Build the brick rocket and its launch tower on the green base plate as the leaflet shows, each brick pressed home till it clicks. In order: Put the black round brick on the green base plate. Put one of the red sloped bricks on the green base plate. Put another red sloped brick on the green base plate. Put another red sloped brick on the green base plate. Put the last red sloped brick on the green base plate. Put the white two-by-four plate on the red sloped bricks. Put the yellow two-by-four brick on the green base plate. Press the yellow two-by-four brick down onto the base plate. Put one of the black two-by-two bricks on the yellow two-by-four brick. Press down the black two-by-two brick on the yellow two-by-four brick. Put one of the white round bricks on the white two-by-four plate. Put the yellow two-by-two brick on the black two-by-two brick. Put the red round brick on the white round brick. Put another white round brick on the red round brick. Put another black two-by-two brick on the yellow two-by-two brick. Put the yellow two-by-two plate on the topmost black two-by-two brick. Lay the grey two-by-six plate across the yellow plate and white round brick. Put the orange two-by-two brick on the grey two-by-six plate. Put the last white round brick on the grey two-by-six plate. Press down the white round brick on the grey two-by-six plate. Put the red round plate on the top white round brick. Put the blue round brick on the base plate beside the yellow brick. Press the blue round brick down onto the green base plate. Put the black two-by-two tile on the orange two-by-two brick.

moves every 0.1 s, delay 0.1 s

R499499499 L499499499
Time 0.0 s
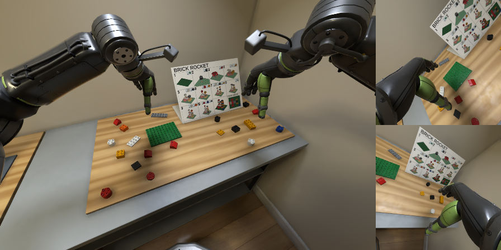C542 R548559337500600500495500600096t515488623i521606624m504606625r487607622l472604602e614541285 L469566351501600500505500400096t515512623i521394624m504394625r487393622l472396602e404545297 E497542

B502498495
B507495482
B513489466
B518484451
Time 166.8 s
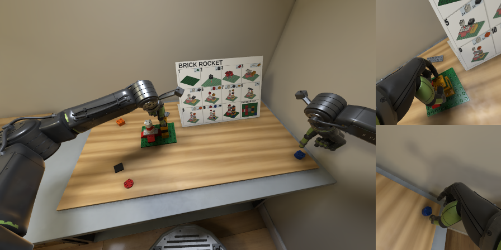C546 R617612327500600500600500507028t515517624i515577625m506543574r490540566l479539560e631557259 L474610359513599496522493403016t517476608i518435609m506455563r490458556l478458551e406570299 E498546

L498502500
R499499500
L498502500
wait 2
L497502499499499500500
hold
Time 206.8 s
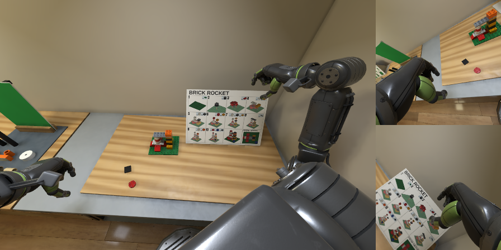C546 R571577365490593536463462585031t515515624i515579625m506543574r490540566l479539560e594608297 L411608291500600500528500404028t515483624i515423625m506456574r490460566l478461560e372566205 E469546

R544525506492509498500
R543528507492509498500
R540531508492510498500
R536535508492510499500
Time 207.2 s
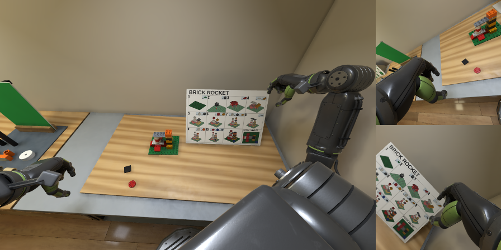C546 R592589367497597525475475593031t515515624i515579625m506543574r490540566l479539560e596609292 L411608291500600500528500404028t515483624i515423625m506456574r490460566l478461560e372566205 E469546

R533538509492509499500
R529541509492509499500
R525543510493509499500
R521546510493509500500
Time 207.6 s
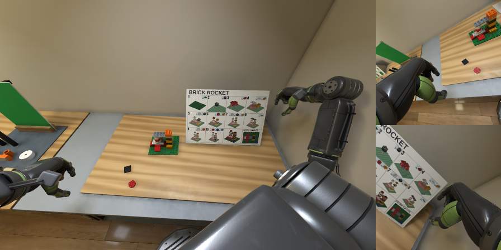C546 R605604370500599514487486598031t515515624i515579625m506543574r490540566l479539560e596611288 L411608291500600500528500404028t515483624i515423625m506456574r490460566l478461560e372566205 E469546

R517547510494508500500
R513548510497505500500
R511549510
R508547509
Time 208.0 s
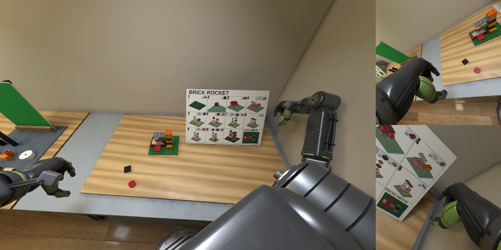C546 R615628374501600503499497600031t515515624i515579625m506543574r490540566l479539560e594613286 L411608291500600500528500404028t515483624i515423625m506456574r490460566l478461560e372566205 E469546

R506544509
R504533507
R502522504
R501510501
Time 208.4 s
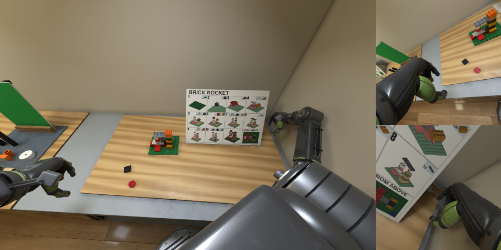C546 R618646377501600503499497600031t515515624i515579625m506543574r490540566l479539560e590616286 L411608291500600500528500404028t515483624i515423625m506456574r490460566l478461560e372566205 E469546

hold
hold
hold
hold
R498498499
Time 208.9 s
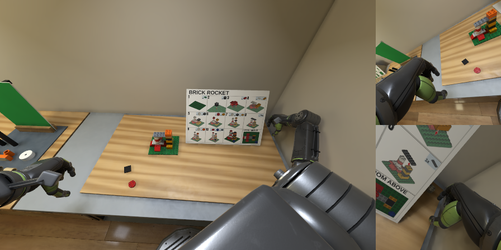C546 R619650378502600504499496600031t515515624i515579625m506543574r490540566l479539560e590617286 L411608291500600500528500404028t515483624i515423625m506456574r490460566l478461560e372566205 E469546

hold
R498498499
hold
hold
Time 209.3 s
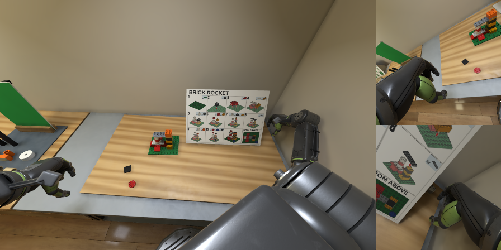C546 R618650378502600504499496600031t515515624i515579625m506543574r490540566l479539560e590617286 L411608291500600500528500404028t515483624i515423625m506456574r490460566l478461560e372566205 E469546

R497501509500499500500
R495503520500498500500
R494504525500496500500
R493505526500495501500
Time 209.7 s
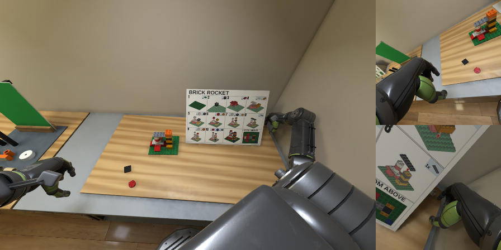C546 R617652384501600504497496600031t515515624i515579625m506543574r490540566l479539560e589615290 L411608291500600500528500404028t515483624i515423625m506456574r490460566l478461560e372566205 E469546

R493505527500494501500
R493505526500494500500
R494509523500495500500
R495513518501497500500t500507500i500494500
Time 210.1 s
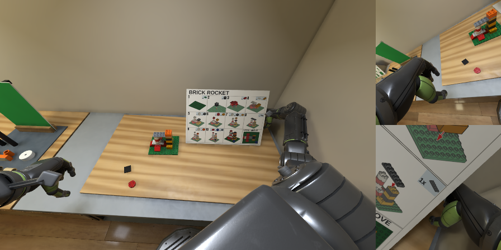C546 R614655396500600503488497599031t515515624i515579625m506543574r490540566l479539560e588608302 L411608291500600500528500404028t515483624i515423625m506456574r490460566l478461560e372566204 E469546

R497516510t500513500i500488500
R499516503i500488500
R500510499t500504499i500496499r500500499l500500499
Rt501515496i502485496m500500498r500500497l500501498
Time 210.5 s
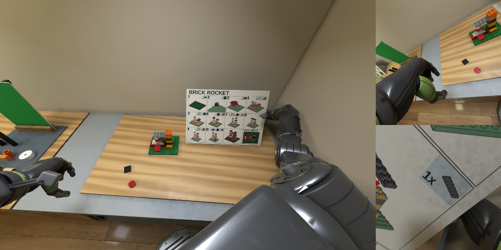C547 R613663400500600503486497599016t515525624i515569626m506543574r490540566l479539560e586604309 L411608290500600500528500404028t515483624i515423625m506456574r490460566l478461560e372566204 E469546

Rt503528490i504474490m500500497l501500497
Rt503533487i505468487m500500497r500500497l501501497
Rm500500497r500500497
Rt503531488m500500497r500500497l501501498
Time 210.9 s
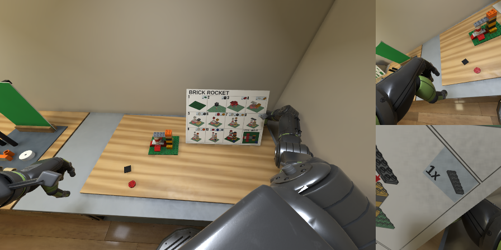C546 R613663400500600503486497599013t515527623i516567625m506544571r490540563l479540557e586604309 L411608291500600500528500404028t515483624i515423625m506456574r490460566l478461560e372566204 E469546

Rt503529490i504471489m500500497r500500497l500500498
R500498498t503526491i504474490m500500497r500500497l500500498
R501492495t504523492i500476491m500500497l500500498
R503485490t509522493m500500497r500501497l500501498
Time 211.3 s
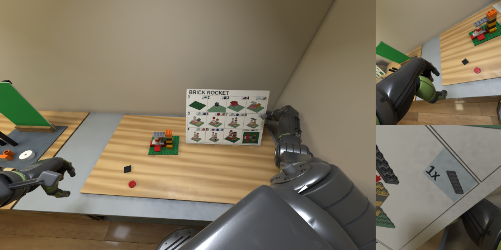C546 R613663400500600503486497599012t510528623i523566625m507544567r490540559l479540554e586604309 L411608291500600500528500404028t515483624i515423625m506456574r490460566l478461560e372566204 E469546

R504484478499502500500t510522493i499479492m500500497l500501498
R504487466498503501500t507520494i500482494m500500497l500501498
R502489458499504500500t503519495i500483495m500501498r500501499
R499491456499504500500t500518495i501485496l500501499
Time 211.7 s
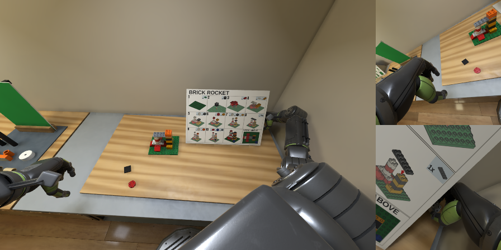C547 R615657389500600502489498599014t519526624i515567625m507544564r490541557l478541552e589610299 L411608290500600500528500404028t515483624i515423625m506456574r490460566l478461560e372566204 E469546

R498493455498503500500m500501499r499501499e499519461
R497493456498503500500t499516496r499501499
R496493456i503485496r499501499
R494492456499501501500
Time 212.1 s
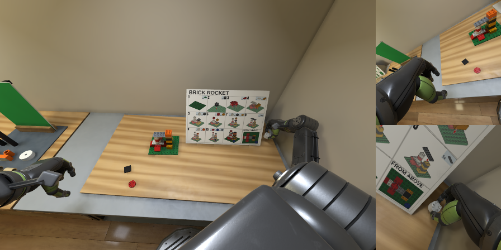C546 R614654370501600500495500600014t518526624i515567625m507545563r490542556l478542551e589619281 L411608291500600500528500404028t515483624i515423625m506456574r490460566l478461560e372566205 E469546

R489491458
R485491460
R485492466
R488493474
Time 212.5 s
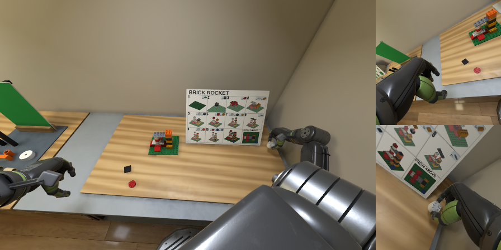C546 R610650354500600500496500600014t517527624i516567625m507545562r489543556l478542551e587624264 L411608291500600500528500404028t515483624i515423625m506456574r490460566l478461560e372566205 E469546

R493496486
hold
R499499500
hold
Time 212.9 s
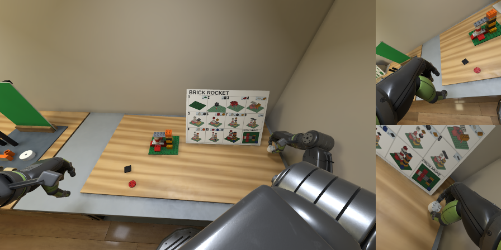C546 R607649347500600500496500600014t517527624i516567625m507545562r489543556l478542551e585625258 L411608291500600500528500404028t515483624i515423625m506456574r490460566l478461560e372566205 E469546

R497499500t499515496
R486496500t499514496i501486496
R473493501t499513496i501487496
R461490501500498499500t500512497i501488497
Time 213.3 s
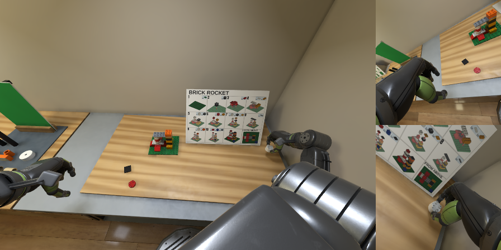C546 R603648347500600500496500600014t516526624i515567625m507545562r489543556l478542551e584625258 L411608291500600500528500404028t515483624i515423625m506456574r490460566l478461560e372566205 E469546

R452488501500497500500e484508503
R447487501500496500500e482508505
R446487502500495500500i502489497e484507507
R448487502500495500500e486507509
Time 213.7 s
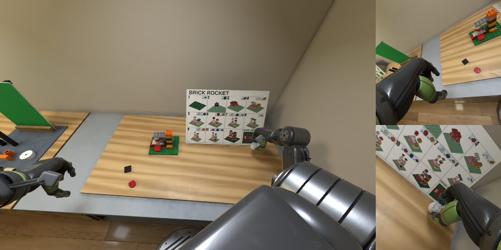C546 R582643348501600500491500600015t515526624i515567625m507545562r489543556l478542551e578629259 L411608291500600500528500404028t515483624i515423625m506456574r490460566l478461560e372566205 E469546

R448487501500496500500
R447487501501496500500
R448487502501495500500
R448487502500495500500
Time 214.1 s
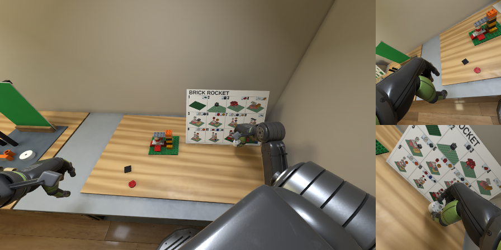C546 R558638349501600501484499599015t515526624i515568625m507545562r489543556l478542551e571631264 L411608291500600500528500404028t515483624i515423625m506456574r490460566l478461560e372566205 E469546

R448487501500495500500
R448487501500496501500t500511497
R448487502501496501500
R448487502501495500500
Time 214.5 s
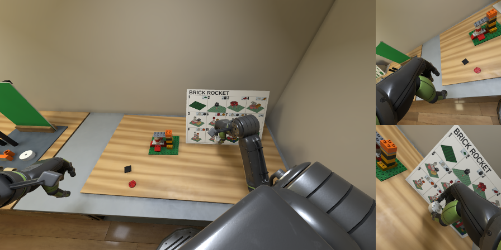C546 R535632350501600501478499597015t515526624i515567625m507545562r489543556l478542551e564633273 L411608291500600500528500404028t515483624i515423625m506456574r490460566l478461560e372566205 E469546

R448488503500495500500
R448490505500495500500e479495529
R448491507500496500500e480493528
R449493508501496501500e475492525
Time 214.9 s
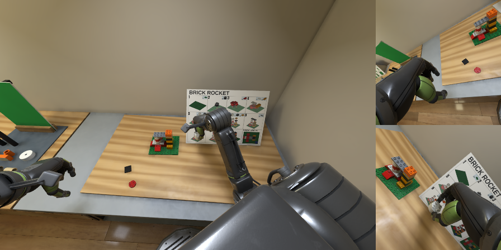C546 R511628353502600502470499595015t515526624i515567625m507545562r489543556l478542551e553632285 L411608291501600500528500404028t515483624i515423625m506456574r490460566l478461560e373566205 E469546

R449494510501495501500e479490526
R449495512500495501500e479487528
R449495513500496501500e480484529
R449497513501496500500e481482529
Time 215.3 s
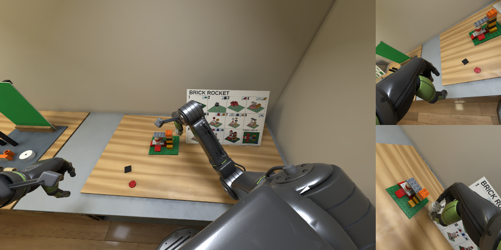C546 R488626358502600503464498593015t515526624i515567625m507545562r489543556l478542551e543627297 L411608291501600500528500404028t515483624i515423625m506456574r490460566l478461560e373566205 E469546

R450499513501496500500e481481527
R453505512500497501500e483482523
R459512510e486484517
R475517507e496490510
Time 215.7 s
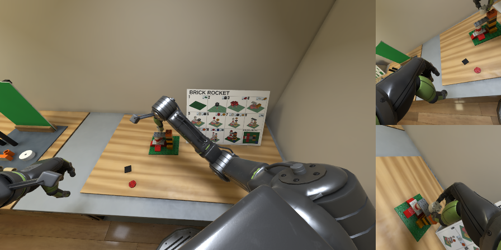C546 R469626363502600504460498591015t515526624i515567625m507545562r489543556l478542551e535618309 L411608290501600500528500404028t515483624i515423625m506456574r490460566l478461560e373566204 E469546

R489517503e502498502
R498511501
hold
R502500499
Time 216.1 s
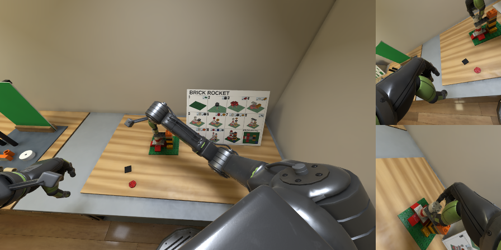C546 R461633365502600504460497591015t515526624i515567625m507545562r489543556l478542551e533616311 L411608290501600500528500404028t515483624i515423625m506456574r490460566l478461560e373566204 E469546

hold
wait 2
R502499500
Rt502512497
R502499500
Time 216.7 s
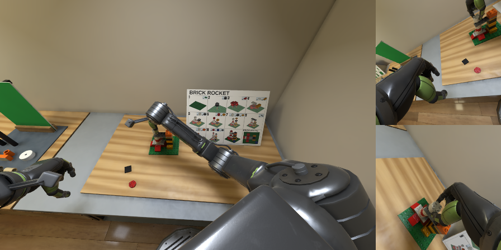C546 R461633365501600504459497591015t515526624i515567625m507545562r489543556l478542551e534617311 L411608290501600500528500404028t515483624i515423625m506456574r490460566l478461560e373566204 E469546

hold
hold
hold
R502503500500501500500
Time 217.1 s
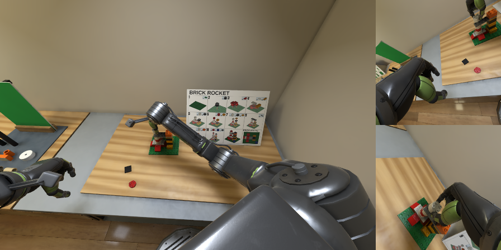C546 R462633365501600504459497591015t516526624i515567625m507545562r489543556l478542551e534617311 L411608290501600500528500404028t515483624i515423625m506456574r490460566l478461560e373566204 E469546

R502506500500503501500
R501507499500503501500
R501507499500503501500
R502505500500502500500
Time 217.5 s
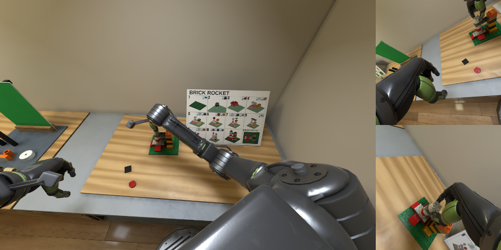C546 R462636365501600504462497593015t516526624i515567625m507545562r489543556l478542551e534618310 L411608290501600500528500404028t515483624i515423625m506456574r490460566l478461560e373566204 E469546

R502503500
R501502500
R501502500
hold
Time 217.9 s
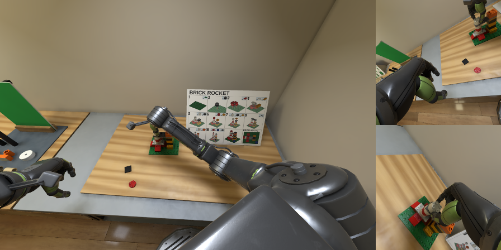C546 R462638365501600504464497593015t516526624i515567625m507545562r489543556l478542551e534618309 L411608290501600500528500404028t515483624i515423625m506456574r490460566l478461560e373566204 E469546

R502501501
hold
hold
hold
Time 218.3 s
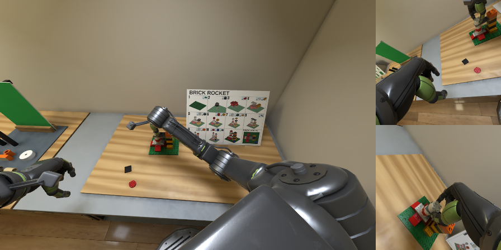C546 R462638366501600504464497593015t516526624i515567625m507545562r489543556l478542551e534618310 L411608291501600500528500404028t515483624i515423625m506456574r490460566l478461560e373566205 E469546

R501502500
R501503500t500509498i501492498
R502502500t500503500i500498500
R502500500t500499500i500501500
R502499500t500497500i500503500
Rt500497500i500503500
R501497500
R501496499m500499502r500499501l500499501
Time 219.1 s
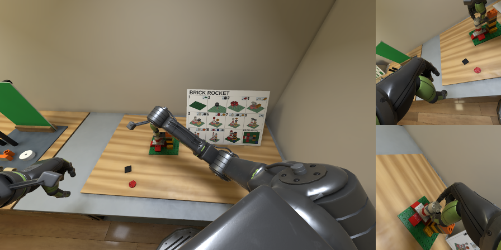C546 R462638366501600503464497593019t515523624i515570625m507545562r489543556l478542551e534618309 L411609290501600500528500404028t515483624i515423625m506456574r490460566l478461560e373566204 E469546

R501493499t500499500i500502500m500499506r501497503l500500503
R501490499t500494500i500506500m500498507r500498506l500499504
R501487500t500493500i500508500m500499507l501498506
R501486501t500494500m500500506r500500503
